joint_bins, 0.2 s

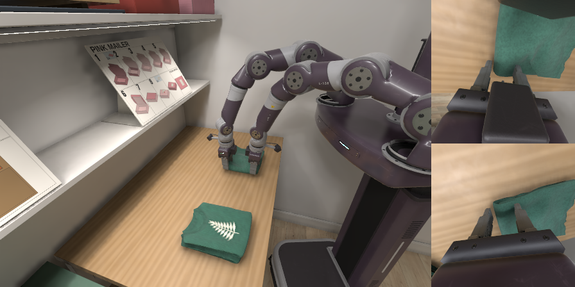R joints 3 65 24 72 -22 25 -140, 474 -248 798, -7 -15 -99, -39 -90 17, 48. L joints -51 69 19 66 20 18 11, 351 -203 800, 0 -18 -98, -35 -92 16, 49. Torso joints 802. Base. Camera 521 579 1410, 1 -86 -52, -100 1 -4

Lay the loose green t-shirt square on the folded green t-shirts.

128 133 128 124 128 128 129 130 129 136 126 121 129 131 128 128 128 128 128 128
